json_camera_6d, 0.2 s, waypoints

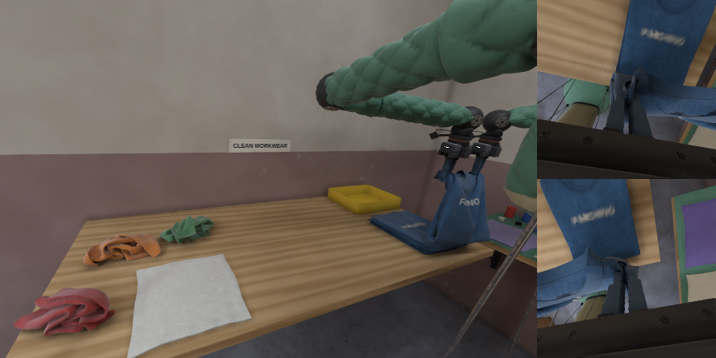R 867 -30 1004, -10 93 35, 91 -6 40, 7. L 679 -18 919, -10 93 35, 91 -5 40, 8. Base. Camera 531, 7 -96 -28
{"right": {"position": [0.867, -0.030, 1.004], "rotation": [-0.393, -0.364, 0.845, 0.914, -0.056, 0.401], "gripper": 0.007}, "left": {"position": [0.679, -0.018, 0.919], "rotation": [-0.393, -0.365, 0.844, 0.914, -0.053, 0.402], "gripper": 0.008}, "base": [0.000, 0.000, 0.000]}

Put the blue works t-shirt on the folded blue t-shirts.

{"right": {"position": [0.862, -0.011, 1.016], "rotation": [-0.399, -0.380, 0.835, 0.911, -0.061, 0.408], "gripper": 0.007}, "left": {"position": [0.675, 0.001, 0.932], "rotation": [-0.392, -0.374, 0.840, 0.914, -0.058, 0.401], "gripper": 0.007}, "base": [0.000, 0.000, 0.000]}
